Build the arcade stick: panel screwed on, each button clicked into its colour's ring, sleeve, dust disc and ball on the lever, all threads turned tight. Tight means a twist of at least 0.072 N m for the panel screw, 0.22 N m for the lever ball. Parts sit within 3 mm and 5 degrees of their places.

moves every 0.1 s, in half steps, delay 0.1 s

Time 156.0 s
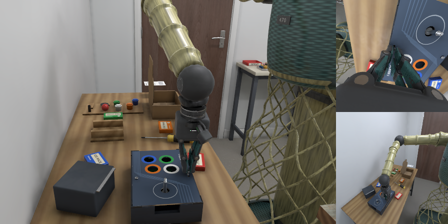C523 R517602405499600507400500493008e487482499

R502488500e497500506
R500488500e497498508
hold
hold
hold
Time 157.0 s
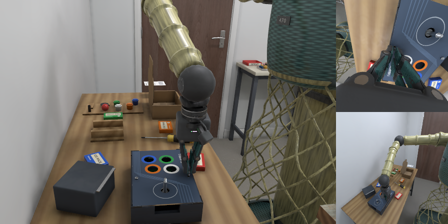C523 R517602404499600508400500493008e487483498

R502516502
hold
hold
R500502500
R500488502e500494500
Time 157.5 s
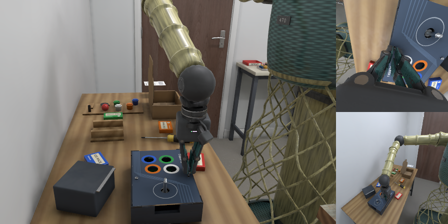C523 R517602404499600507400500493008e487482499

R502486502e497498506
R502490500e497500506
Re500500500
hold
hold
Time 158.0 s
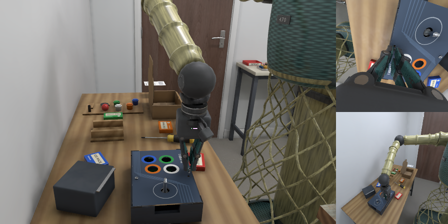C523 R518600404500600508400500493008e487482499

hold
R496504502
R494510503
R496514502
R498512500
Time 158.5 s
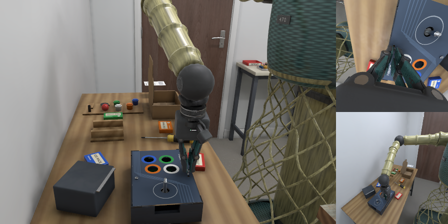C523 R517602404500600508400500493008e487483499

R500512500
R500516500
hold
hold
R498508500
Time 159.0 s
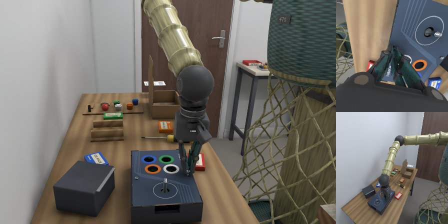C523 R517602404499600507400500493008e487483499

R500500502
R500492502
R500486500
hold
R500496500
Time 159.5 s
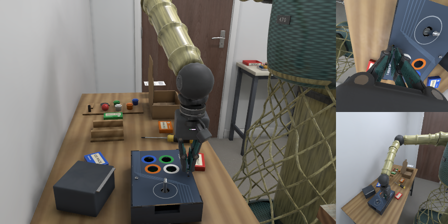C523 R517600404499600507400500493008e487481499

hold
hold
hold
R504504496e500512498
R507510493
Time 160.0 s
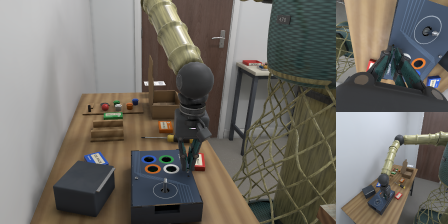C523 R517600404499600507400500493008e487482499

R504514494
R500512498
R500512500
R500510500
R500508500
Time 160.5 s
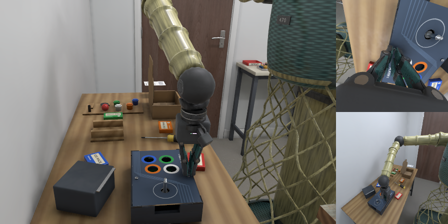C523 R517603403499600507400500493008e487484498

hold
R500508502
hold
hold
R500500502
R500500504
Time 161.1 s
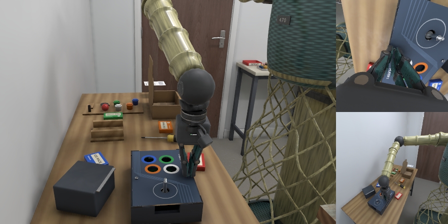C523 R517603403499600507400500493008e487484498

hold
R499500506
hold
hold
hold
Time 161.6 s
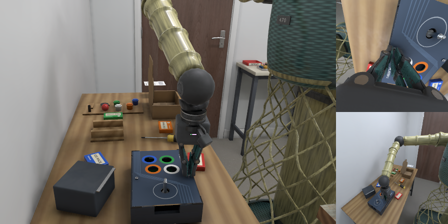C523 R517604404499600507400500493008e487484498

R500502502
R502504500500506500500
R508504501500544500500e500508500
R514504499500584500500e500510500
R516504495500604500500e498512504
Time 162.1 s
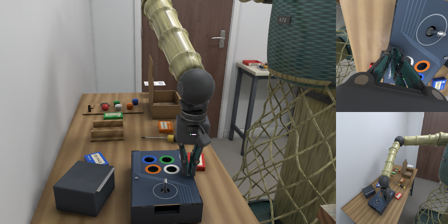C523 R518604403501600507401500515008e487485498

R515504493500608500500e500510500
R513504491500606498500e500512500
R509504489500606498500e500508500
R507504487500604500500e500506500
R505504486498604500500e500502500
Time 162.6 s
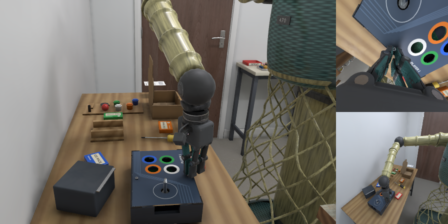C523 R522604401506600503457500590008e487486499

R501504486498604500500e500498500
R499504486500604500500e500502500
R495504486500602500500
R493504487498602500500
R491504489498600500500
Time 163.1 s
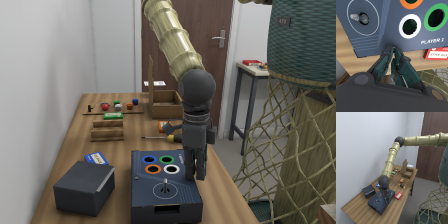C523 R522604397506600497548500588008e488484497

R489504493500598500500
R486504495500598500500e496510506
R486504497500600500500e493520509
R486504501498600500500e497508506
R486504503500600500500e500494498
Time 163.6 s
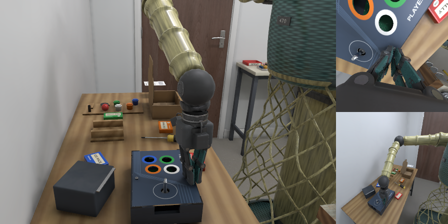C523 R518604395501600493599500515008e488483497

R486504505500598500500e500496496
R487504507500598502500e500498496
R489504511500600502500e503496494
R489504513500602500500e500500496
R493504515500602500500
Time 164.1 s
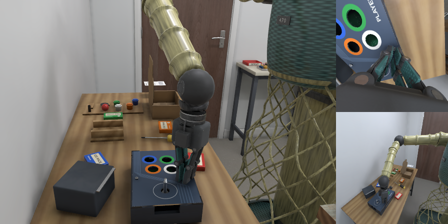C523 R515604396495600494572500431008e488482497

R495504516500602500500e500502500
R496504518500604500500e498510502
R500504518500604500500e498508502
R504504518500606500500e500504498
R507504517500608500500e500506500
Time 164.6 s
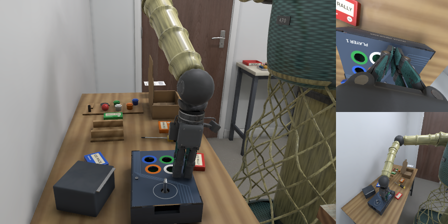C523 R513604400493600500485499401008e488482497

R511504515500608500500e498508502
R509504511500584500500e500512500
R506502504502542500500
hold
R502502502500502500500
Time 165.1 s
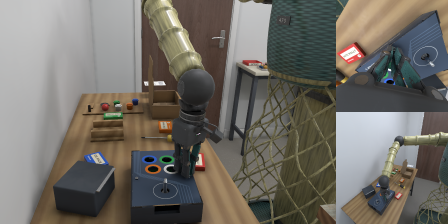C523 R515604402495600506426500433008e488484497

hold
hold
R502504500500500498510
R502502500502500498509
hold
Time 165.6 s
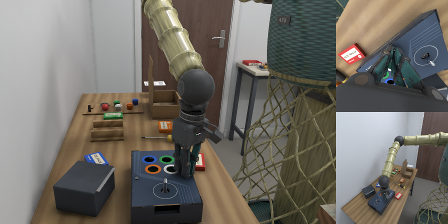C523 R515604402495600505426500433017e488484497

hold
R498500498500476500500
R495498494500434500500e498494500
R493498487500406500500e500494502
R493498485500396500500e500494500
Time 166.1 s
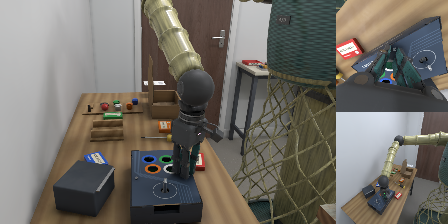C523 R514604402494600504450500413017e488483497

R497498484500394500500e500494500
R501498484500394500500e500496500
R503500486500396500500e500498500
R505500486500398500500e500498500
R507500487500398500500e500500500
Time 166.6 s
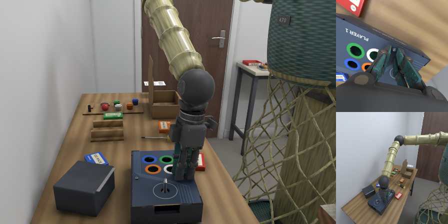C523 R514604397493600497544500410017e488482497

R511500489500398500500e500502500
R513500491502400500500e498504502
R514498495500400500500e498506502
R514500497500402500500e498504504
R514500499500404500500e498502502
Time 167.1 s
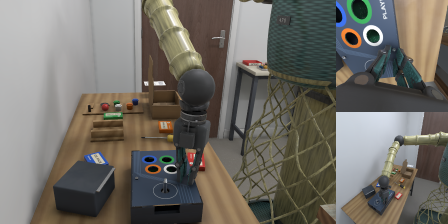C523 R517604395499600492598500483017e488483497

R514500501502404500500e500504500
R514500503502402500500e498506502
R512500505500404498500e497512506
R511500509500404498500e497512506
R509498513500402500500e497508508
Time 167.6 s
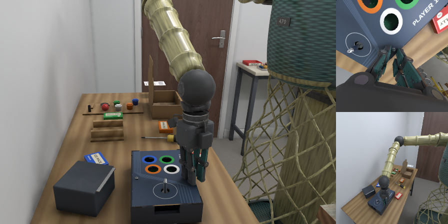C523 R520604396505600494575500566017e487485498

R509500513500402500500e498506504
R507500513500400500500e500502500
R503500514502400500500e500506500
R499496514502400500500
R499504516500398500500e500506500
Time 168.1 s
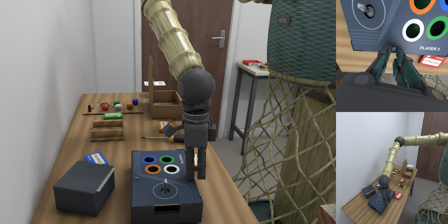C523 R522604400507600501492500600017e487486499

R493498511500396500500e500504500
R493500513502396500500e500504500
R491500511502394500500e503498494
R487500507500394498500e500494496
R486500505500396498500
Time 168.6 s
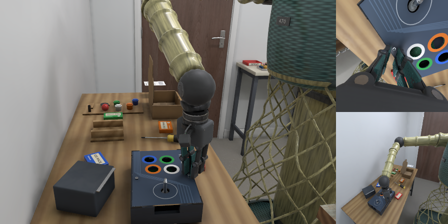C523 R520603403503600507413500549017e487485498

R488502505502400500500
R488498501500434500500
R498502500500474500500
hold
hold
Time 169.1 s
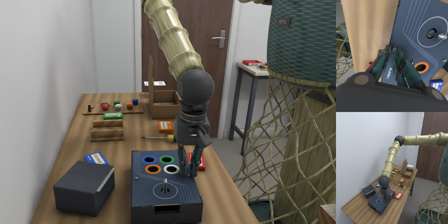C523 R517604403499600507400500492017e488483497

R500502500
R500504500
hold
R500500500500502500483
R502498500500506500500
